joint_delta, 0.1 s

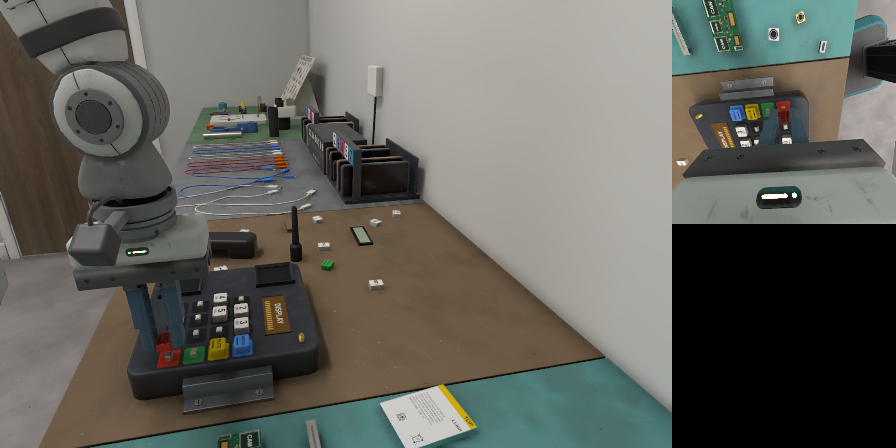R joints 21 19 142 0 19 83, 362 -116 65, 1 0 -100, -97 24 -1, 15. Torso joints 488. Base. Camera 370 -506 339, 39 83 -40, 90 -43 0

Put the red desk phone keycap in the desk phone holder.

R500503500500497499496 B500500500
